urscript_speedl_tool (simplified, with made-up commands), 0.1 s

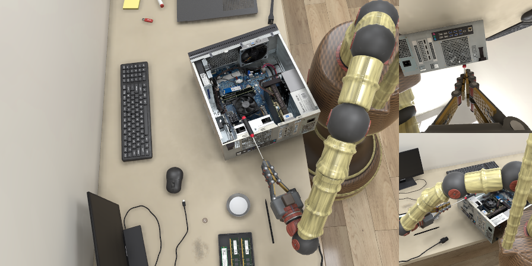R 73 1360 480, -37 5 93, -92 -15 -36, 0. Camera 1541, -11 90 41, 99 12 0

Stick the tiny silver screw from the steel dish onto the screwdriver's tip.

speedl(in_tool([-0.003, 0.000, -0.005, 0.00, 0.00, 0.00]), a=5)
rq_move(255)
